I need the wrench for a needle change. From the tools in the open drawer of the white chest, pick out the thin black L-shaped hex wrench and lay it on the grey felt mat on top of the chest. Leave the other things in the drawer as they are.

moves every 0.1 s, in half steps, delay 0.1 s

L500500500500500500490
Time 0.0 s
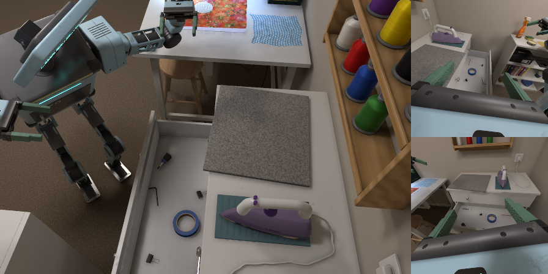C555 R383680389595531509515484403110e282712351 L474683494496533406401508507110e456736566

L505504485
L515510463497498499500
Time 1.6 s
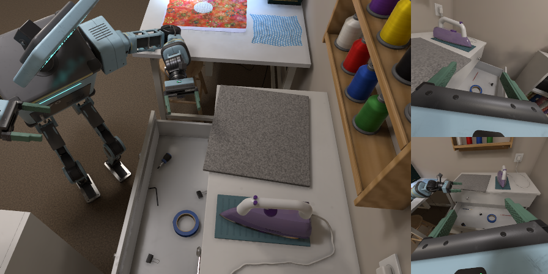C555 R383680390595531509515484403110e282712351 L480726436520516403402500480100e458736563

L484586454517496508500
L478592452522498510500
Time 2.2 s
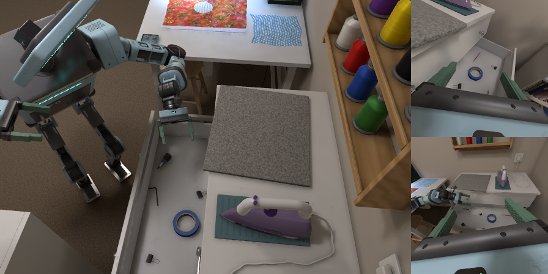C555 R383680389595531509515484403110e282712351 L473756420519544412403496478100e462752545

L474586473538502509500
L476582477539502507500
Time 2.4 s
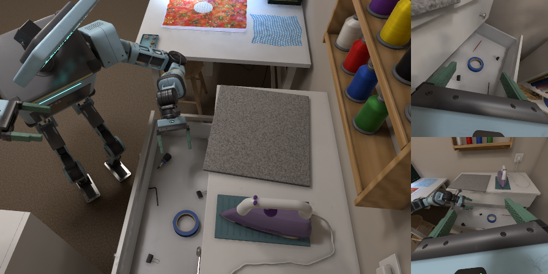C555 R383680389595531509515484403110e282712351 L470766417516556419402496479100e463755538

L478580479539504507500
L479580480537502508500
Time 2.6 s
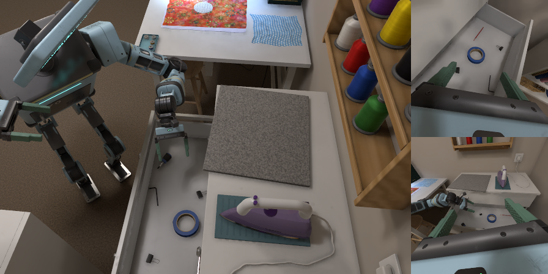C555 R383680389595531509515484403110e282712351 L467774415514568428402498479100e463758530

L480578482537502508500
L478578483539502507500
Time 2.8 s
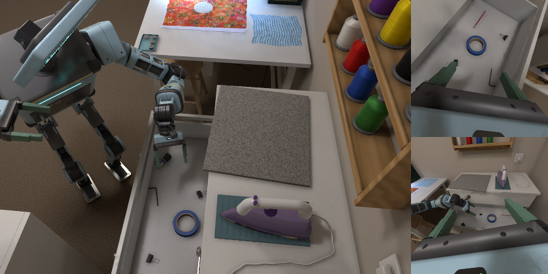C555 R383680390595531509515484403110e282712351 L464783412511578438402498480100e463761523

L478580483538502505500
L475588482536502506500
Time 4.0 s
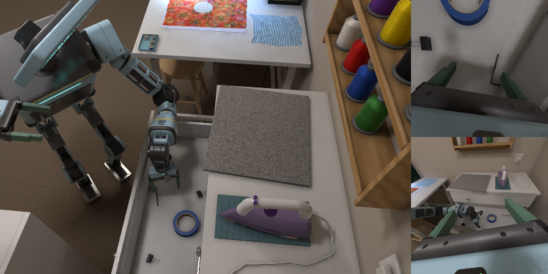C555 R383680390595531509515484403110e282712351 L455821405505596471402500483100e454770498

L489528497
L489542497
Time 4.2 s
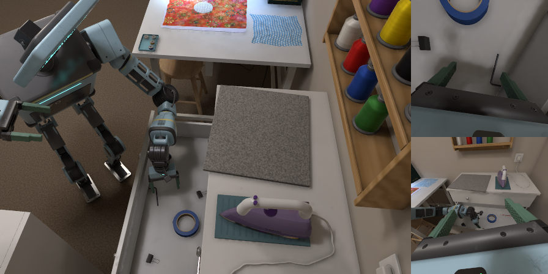C555 R383680390595531509515484403110e282712351 L454823404505596471402500482100e454770498

L493548500
L496542500
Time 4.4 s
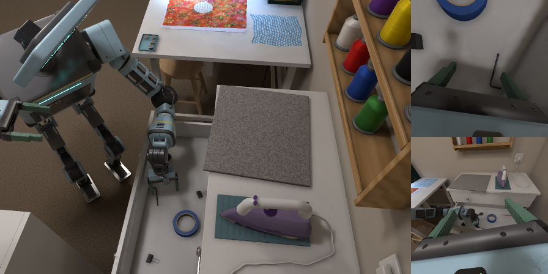C555 R383680389595531509515484403110e282712351 L453828404505596471402500482100e452771497

L499532498
L500520500
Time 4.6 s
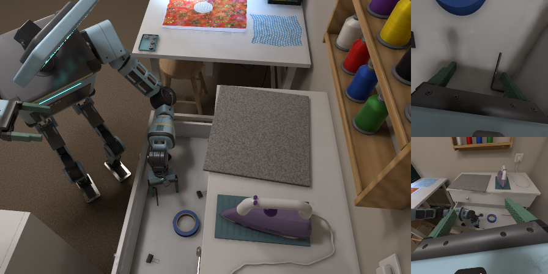C555 R383680389595531509515484403110e282712351 L453832404505596471402500482100e451773497

L501512502
hold
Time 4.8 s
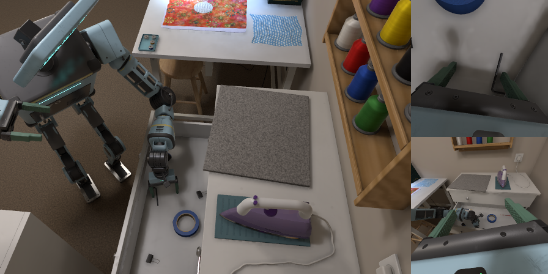C555 R383680390595531509515484403110e282712351 L453833404505595471402500482100e450773497

hold
L501508502503500501460
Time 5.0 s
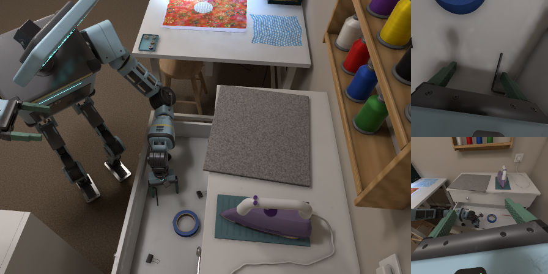C555 R383680390595531509515484403110e282712351 L453833404505595470402500482100e450773497

L501504502503500501460
L499502503500500500460
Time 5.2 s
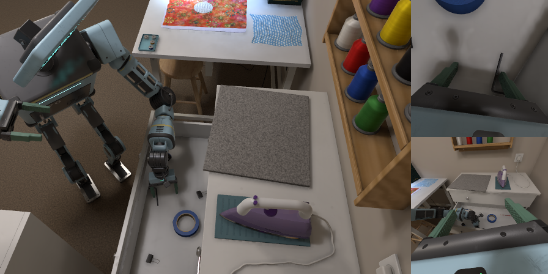C555 R383680390595531509515484403110e282712351 L453833404505596471402500482085e450773497

L498502501500500500460
L500502500500500500460
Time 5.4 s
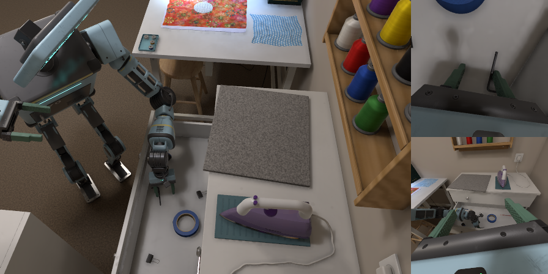C555 R383680389595531509515484403110e282712351 L453833404505596471402500483056e450773497

L500500500500500500460
L500492500500500500465
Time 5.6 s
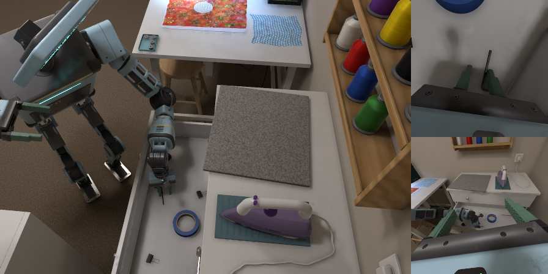C555 R383680390595531509515484403110e282712351 L453833404505596471402500483027e450773497

L500480500
L502460499
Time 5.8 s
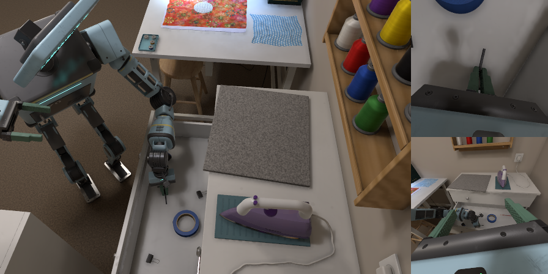C555 R383680389595531509515484403110e282712351 L453832404505596471402500483005e450773497

L500444500
L500438500
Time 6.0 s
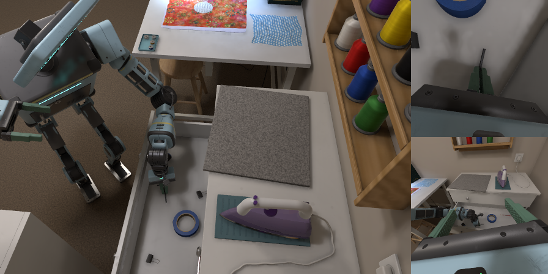C555 R383680389595531509515484403110e282712351 L453827404505596471402500483004e451772497

L500442500
L500458500
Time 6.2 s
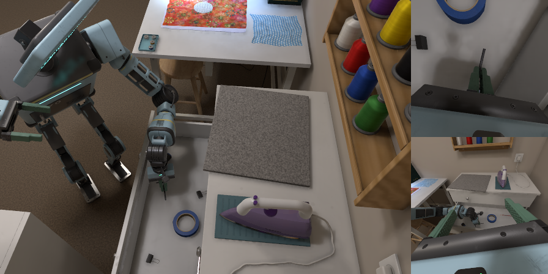C555 R383680390595531509515484403110e282712351 L453820404505596471402500482004e453770497

L500474500
hold
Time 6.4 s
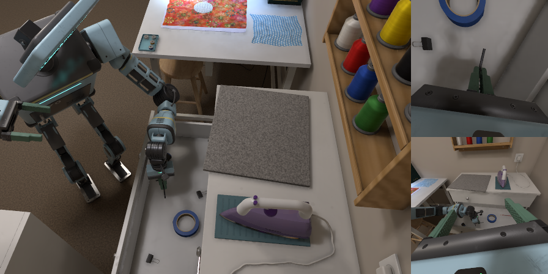C555 R383680390595531509515484403110e282712351 L453816404505596471402500483004e454769497

hold
hold
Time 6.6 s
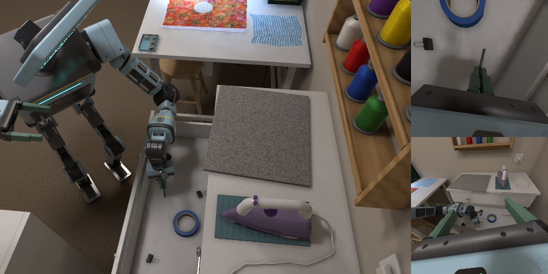C555 R383680389595531509515484403110e282712351 L453815404505596471402500483004e455769497

L499500498
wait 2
L499500498
hold
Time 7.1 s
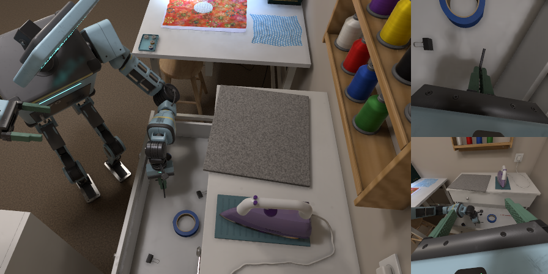C555 R383680389595531509515484403110e282712351 L453815404505596471402500483004e455769497

hold
hold
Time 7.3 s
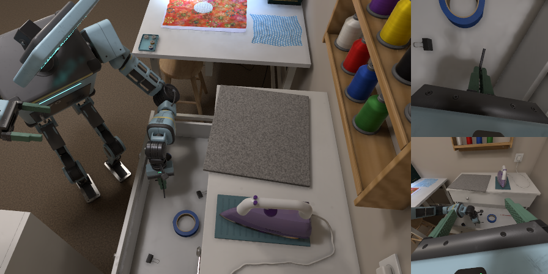C555 R383680389595531509515484403110e282712351 L453815404505596471402500483004e455769497

L509476504
L516448507
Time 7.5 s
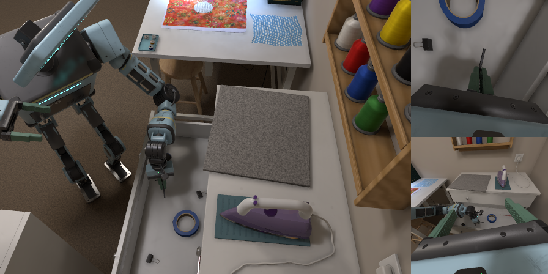C555 R383680389595531509515484403110e282712351 L453815404505596471402500483004e455769497

L522418510
L527402514
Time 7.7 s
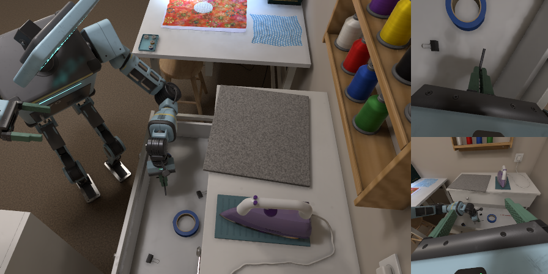C555 R383680390595531509515484403110e282712351 L455808405505596471402500483004e456767497

L530394515500498500500
L529394513497496499500
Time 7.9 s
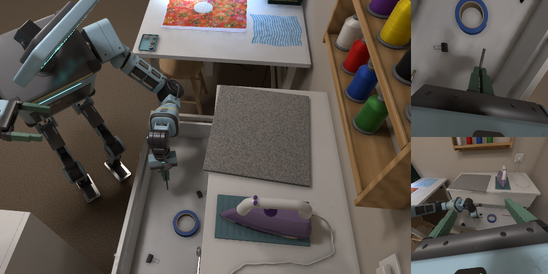C555 R383680389595531509515484403110e282712351 L458797406505596471402500482004e460763497

L530394510495494499500
L533394512495492499500
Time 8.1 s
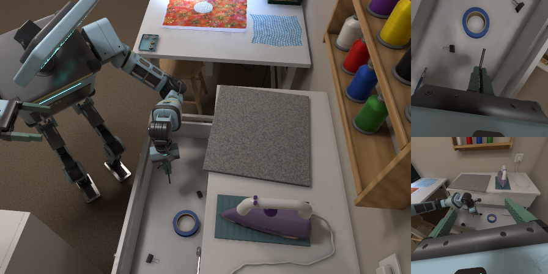C555 R383680389595531509515484403110e282712351 L461785408506595469402500480004e463759497

L536396513495490499500
L541396513492490498500
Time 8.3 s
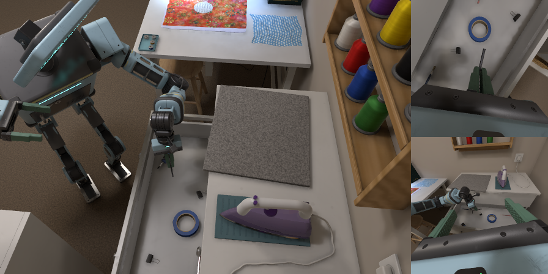C555 R383680389595531509515484403110e282712351 L465773409508594468403500477004e466754497

L546400514493490500500e531438509
L553404514495490499500e534426510
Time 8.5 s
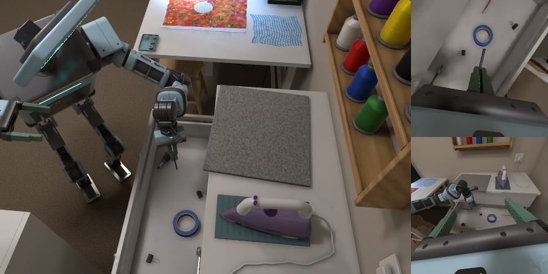C555 R383680389595531509515484403110e282712351 L470762410510593465404500473004e469749497

L563408515496490498500e532424513
L570416518497490499500e522434510
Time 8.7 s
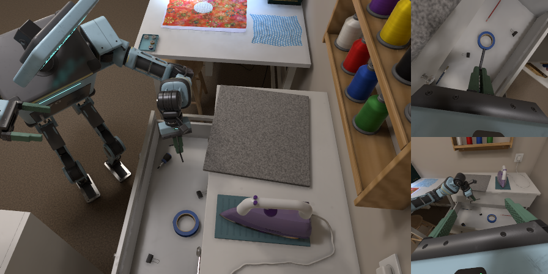C555 R383680390595531509515484403110e282712351 L476752412512593464405500470004e472741498

L578424520500490500500e519434512
L584434522503492501500e516434507
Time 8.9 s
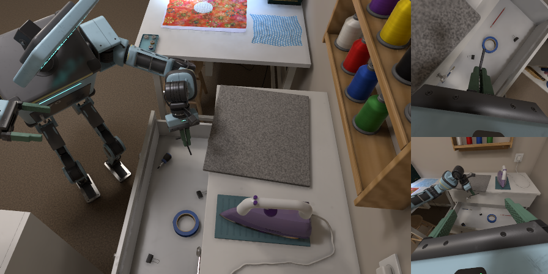C555 R383680389595531509515484403110e282712351 L484742414513592464406500466004e475734500

L593444523504490502500
L601456523505490501500
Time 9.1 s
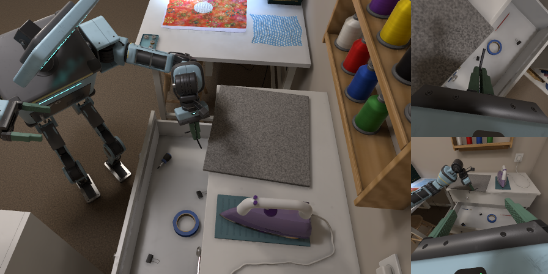C555 R383680390595531509515484403110e282712351 L494736416513593466407500463004e477726501

L604472521505490501500
L607484521505490501500
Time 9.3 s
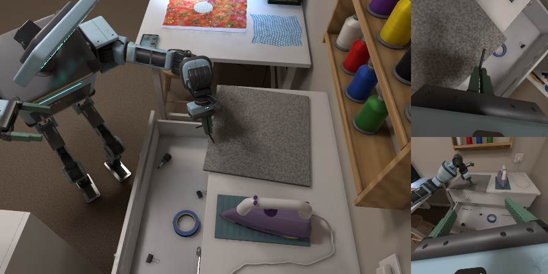C555 R383680390595531509515484403110e282712351 L505731419514594468408500460004e477721500

L607502521505492501500
L605518518505492501500
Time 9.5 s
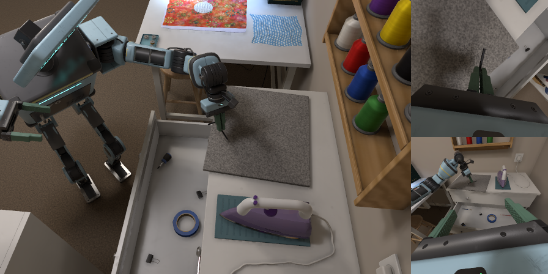C555 R383680389595531509515484403110e282712351 L516730421513595471410499457004e477717497

L589538516504496500500
L567550510503498498500
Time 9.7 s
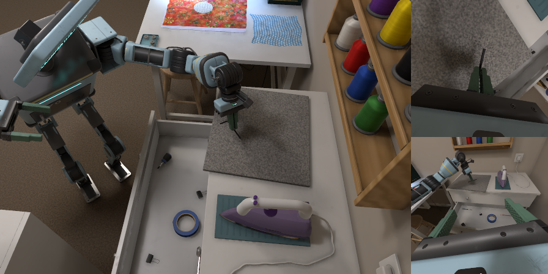C555 R383680390595531509515484403110e282712351 L527733423513595473411499454004e477713494

L544552506
L523546503
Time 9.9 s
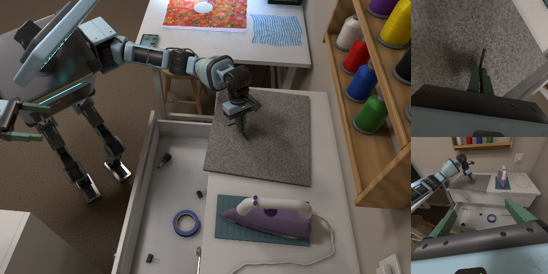C555 R383680390595531509515484403110e282712351 L534738424513596474411500454004e476712491

L509536499
L504524500
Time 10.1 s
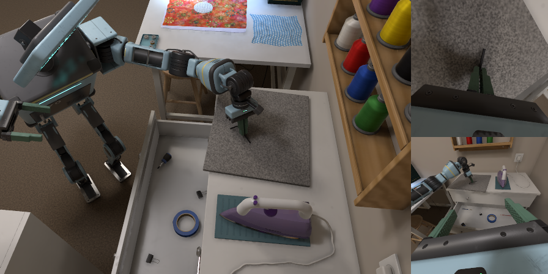C555 R383680389595531509515484403110e282712351 L535743424514596474411500454004e476714491

L502512499
hold
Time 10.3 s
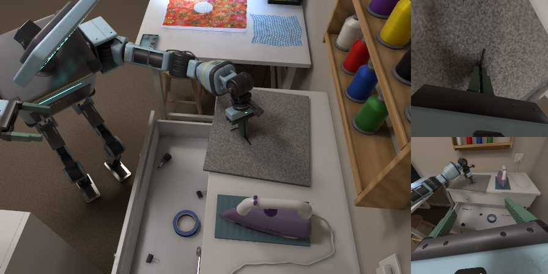C555 R383680389595531509515484403110e282712351 L536745424514595474411500454004e476715491

hold
L500502500501500502540
L500500500501500502540
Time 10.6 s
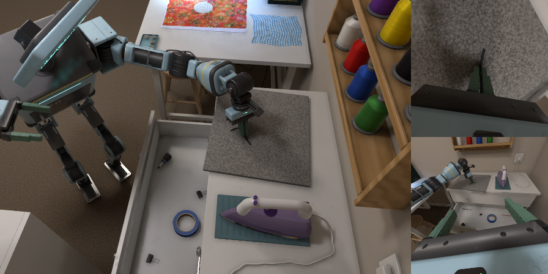C555 R383680390595531509515484403110e282712351 L536745424514595474411500454004e476715491

L499500498500500500540
L499498498500500500529
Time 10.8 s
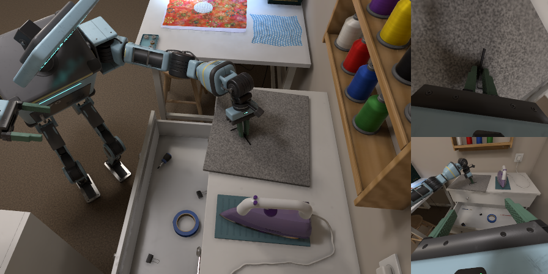C555 R383680389595531509515484403110e282712351 L536745424513596474411500454021e476715490

L500490500
L498478501
